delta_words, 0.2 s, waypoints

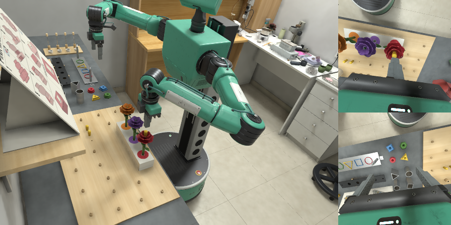R -302 654 1288, 0 100 0, 49 0 -87, 110. L 12 678 769, 0 100 0, 49 -1 -87, 0. Base. Camera 922, 9 62 78, 99 -15 0

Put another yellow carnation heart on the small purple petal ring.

R right 0 L left 10 up 5 away 6 tipaway 0 open 23 B500500500
